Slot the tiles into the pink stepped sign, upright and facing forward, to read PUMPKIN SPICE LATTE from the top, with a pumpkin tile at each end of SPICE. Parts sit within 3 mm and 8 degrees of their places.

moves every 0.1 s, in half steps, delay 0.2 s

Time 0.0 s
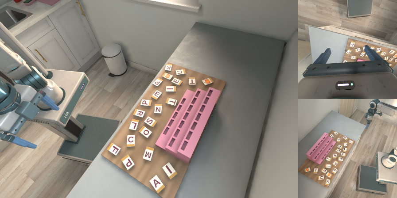C556 R413603297500600500522500598110e354539362

hold
B505500498
B516500494
B532500489
B547499484
B556499481
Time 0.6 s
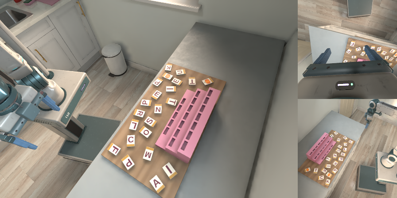C556 R417603295500600500523500597110e360539361

B559499480
B556499482
B547499483
B533499488
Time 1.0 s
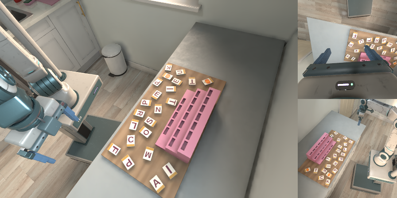C556 R436603284500600500528500596110e381539353

B516500495
hold
hold
hold
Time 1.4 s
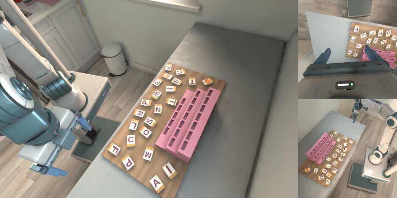C556 R442603279500600500531500595110e389539350

hold
hold
hold
R502500505497484503460
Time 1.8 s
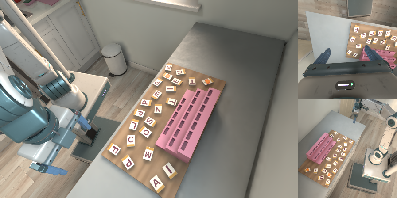C556 R442603280500600500531500595110e389539350

R507504515491468507460
R515518535485448512460
R523534555482434515477
R530550570481422517500
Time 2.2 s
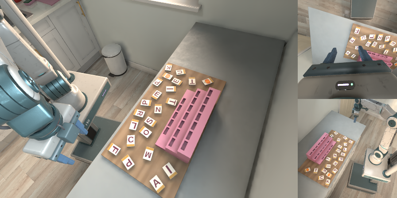C556 R443604283496600494511506599052e388538353

R535560581481418517500
R536568588482416515500
R538572590484416514500
R538574590486416514500
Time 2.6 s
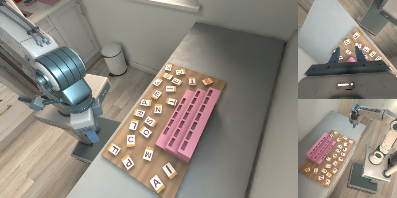C556 R450616298493597477455517588047e384537360

R538574588486418514500
R538574588489416513500
R538574588489416513500
R539576586491416512500
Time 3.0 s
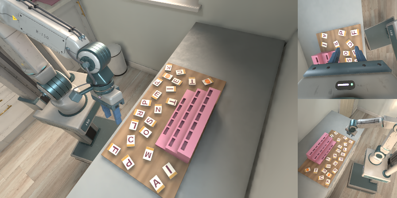C556 R458631317500594466412517545047e383537363

R539576586491416512500
R537576586492414510500
R535574585494414511500
R535574581497414509500
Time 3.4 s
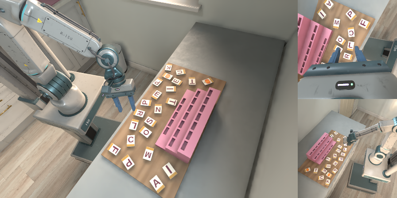C556 R466647334514592464401509486047e389538362

R534572576497412509500
R531570573497410508500
R529566568497412508500
R525558556500418506500
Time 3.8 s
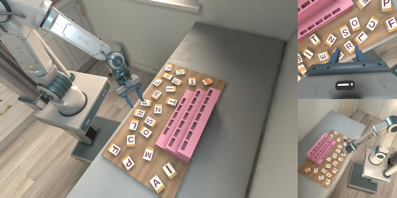C556 R473662350527593474428501431047e400540360

R519546541502428505500
R511530523503446503500
R505516510502462501500
R503506503502480501500
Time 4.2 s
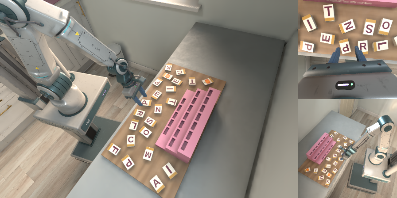C556 R476671360533594490471500404047e410543356

hold
R501500498500500500500
R500500500
hold
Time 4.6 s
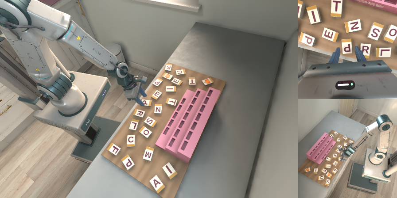C556 R477672360533594493480500402047e410543354

R500502500
R502518501
R504534501
R504536501
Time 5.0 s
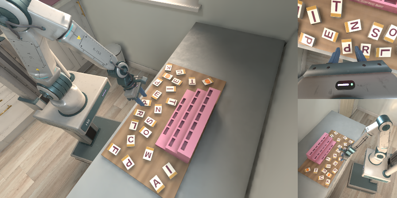C556 R477673360534594493479500402047e412544355

R500526500
R498512499
hold
hold
